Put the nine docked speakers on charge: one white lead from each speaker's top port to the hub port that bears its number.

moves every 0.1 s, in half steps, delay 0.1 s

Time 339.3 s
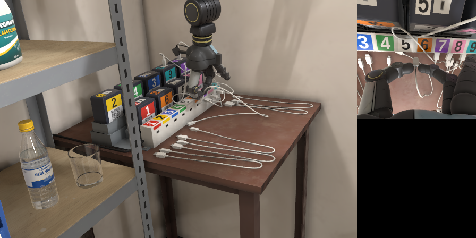C521 R511595545491598519552489585008t500482658i530622660m500513660r470630652e535417505

R526504493526494533500e545518549
R527506495523494534500e548532555
R527508495523494534500e549546558
R527510495521496535500e556558563
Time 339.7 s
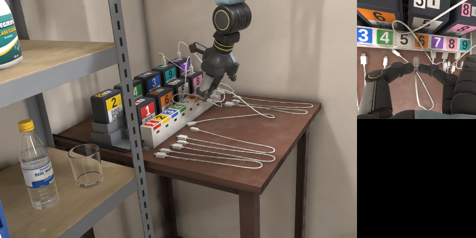C521 R516595544467587536552485584008t500482658i530622660m500513660r470630652e545421516

R525512495520494537500e559572565
R524514496519494538500e563582567
R524518496517494538500
R520522496516496539500
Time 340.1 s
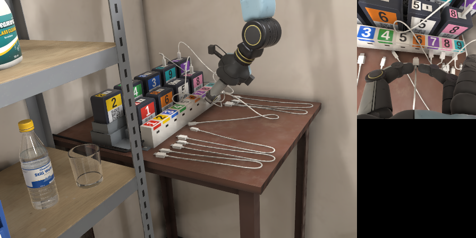C521 R521597543446571546552486584008t500482658i530622660m500513660r470630652e556436528

R515526496516496539500
R513526497513496540500
R513528497512496539500
R513530497511496537500
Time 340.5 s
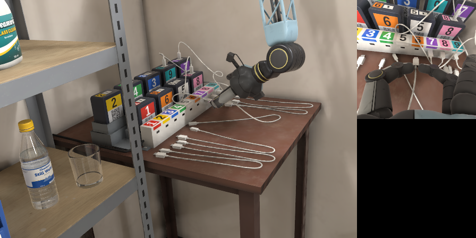C521 R523600543431553550553490584008t500482658i530622660m500513660r470630652e564452535

R511530496510496530500
R508520497506498519500
hold
hold
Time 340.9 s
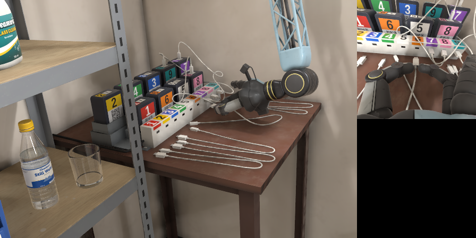C521 R525605542421534551552495585008t500482658i530622660m500513660r470630652e573471538

hold
hold
R486502511502500505500
R471504519505502512500
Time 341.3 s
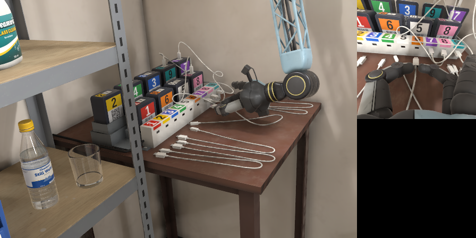C521 R525605542421534551552496585008t500482658i530622660m500513660r470630652e573471538

R463504524505502512500
R467504522504502509500
R475502519
R481502511
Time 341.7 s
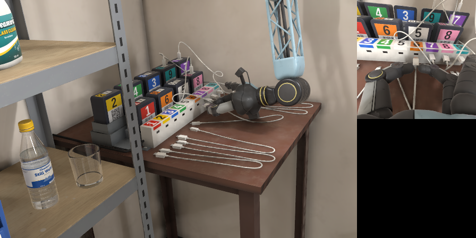C521 R518606547419526553554497584008t500482658i530622660m500513660r470630652e573476537

R490498506502500501500
hold
R502500501500500500500
hold
R500500500
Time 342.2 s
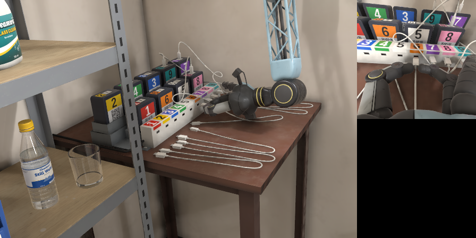C521 R516606548419526553554497584008t500482658i530622660m500513660r470630652e573476537

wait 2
R496500503
R493500505
R492500507
R494500504
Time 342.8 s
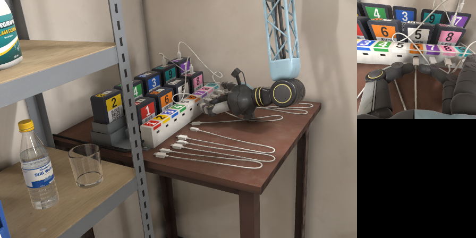C521 R515606549419526553554497584008t500482658i530622660m500513660r470630652e572476537

R494500504
R494500504
R493500505
R490500506502502501500
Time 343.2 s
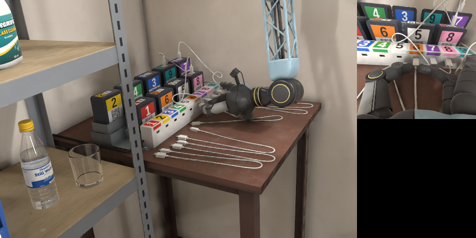C521 R515606549419526553554497584008t500482658i530622660m500513660r470630652e572476537

R489500508
R490500506501502503500
R490500506
R490500506
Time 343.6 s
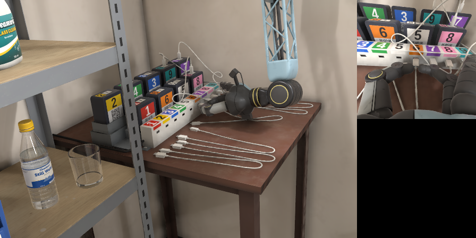C521 R514606550419525554555497584009t500482658i530622660m500514660r470630652e572476537

hold
hold
R489498508
R486498511502498501500
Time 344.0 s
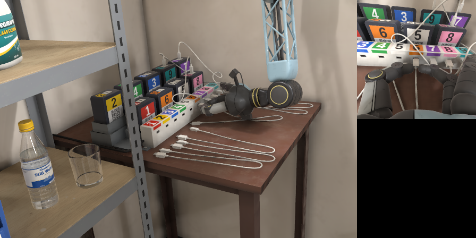C521 R514606550419525554555497583009t500482658i530622660m500514660r470630652e572476537

R483500512
R483500512501498503500i500505496r500499501
R480500513
R480500513501500503500
